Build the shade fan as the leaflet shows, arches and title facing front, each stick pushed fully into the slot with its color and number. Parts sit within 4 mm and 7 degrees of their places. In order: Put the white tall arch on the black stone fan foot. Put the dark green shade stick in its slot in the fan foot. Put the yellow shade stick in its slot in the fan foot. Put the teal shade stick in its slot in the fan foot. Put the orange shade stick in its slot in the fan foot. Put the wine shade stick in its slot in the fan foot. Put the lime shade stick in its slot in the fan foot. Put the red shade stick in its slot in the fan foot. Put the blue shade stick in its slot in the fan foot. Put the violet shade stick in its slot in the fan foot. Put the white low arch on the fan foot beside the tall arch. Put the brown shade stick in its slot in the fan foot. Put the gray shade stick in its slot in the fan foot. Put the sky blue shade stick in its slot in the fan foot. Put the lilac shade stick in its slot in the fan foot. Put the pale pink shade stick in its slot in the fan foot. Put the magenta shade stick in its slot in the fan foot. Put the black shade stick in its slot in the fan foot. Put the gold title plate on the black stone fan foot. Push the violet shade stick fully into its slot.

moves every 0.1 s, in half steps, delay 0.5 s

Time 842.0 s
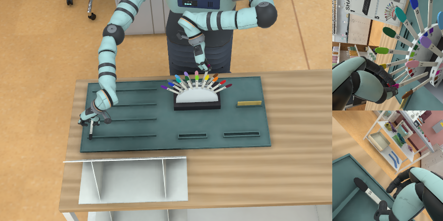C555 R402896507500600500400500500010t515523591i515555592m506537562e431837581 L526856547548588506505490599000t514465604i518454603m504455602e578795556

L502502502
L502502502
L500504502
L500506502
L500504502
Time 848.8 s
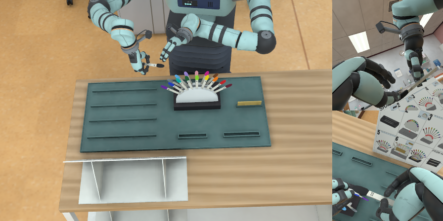C555 R469826527545577545482557420001t515527591i516546592m506537556e421807588 L484823531442547433501582557015t513475605i520447605m506447605e580828551

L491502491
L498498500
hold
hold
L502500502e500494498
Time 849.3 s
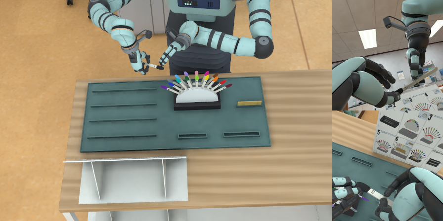C555 R469826527545577545482557420001t516528591i516546592m506537556e421807588 L480826528436539434490581558015t513475605i520447605m506447605e578834552

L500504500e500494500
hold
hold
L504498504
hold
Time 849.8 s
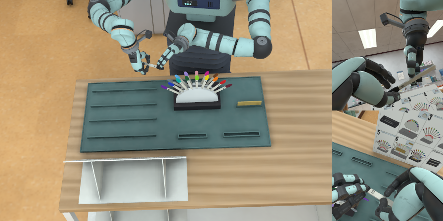C555 R469826527545577545482557420001t516528591i516546592m506537556e421807588 L480827528436539434490581558015t513475605i520447605m506447605e578833552

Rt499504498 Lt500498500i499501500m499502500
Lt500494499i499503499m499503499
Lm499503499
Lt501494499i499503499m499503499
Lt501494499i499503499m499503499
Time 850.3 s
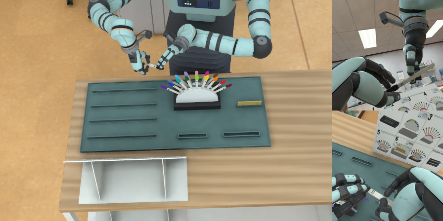C555 R469826527545577545482557420001t516528591i516546592m506537556e421807588 L480827528436539434490581558015t513475605i520447605m506447605e578833552

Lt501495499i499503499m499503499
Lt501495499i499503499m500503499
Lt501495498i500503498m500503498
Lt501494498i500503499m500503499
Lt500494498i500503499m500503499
